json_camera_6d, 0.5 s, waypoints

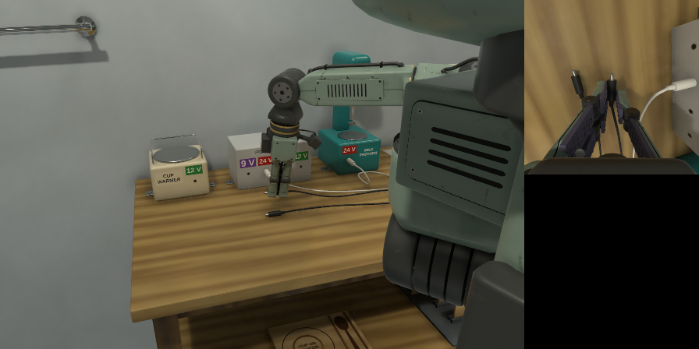R 37 32 963, -7 85 52, -6 -52 85, 12. Base. Camera 458, -3 -92 -39
{"arm": {"position": [0.037, 0.032, 0.963], "rotation": [-0.996, -0.032, -0.085, -0.056, -0.522, 0.851], "gripper": 0.012}, "base": [0.000, 0.000, 0.000]}

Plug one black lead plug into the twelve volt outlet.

{"arm": {"position": [0.074, -0.001, 0.976], "rotation": [-0.880, -0.396, 0.263, 0.468, -0.627, 0.623], "gripper": 0.000}, "base": [0.000, 0.000, 0.000]}
